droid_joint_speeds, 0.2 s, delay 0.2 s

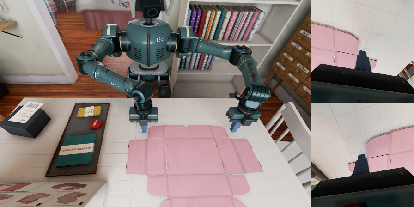R joints 97 9 -94 65 94 -88 57, 558 -20 37, 9 0 -100, 0 100 0, 0. L joints 98 53 -95 72 92 -87 18, 561 389 35, 10 0 -100, 1 100 0, 0. Torso joints 267. Base. Camera 902 3 584, -67 4 -74, 3 100 3

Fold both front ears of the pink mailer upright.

[-0.09, -0.01, -0.03, -0.02, -0.06, 0.07, 0.00, 1.00, -0.11, -0.01, -0.01, -0.01, -0.03, 0.11, 0.00, 1.00, 0.000, 0.000, 0.000, 0.00]
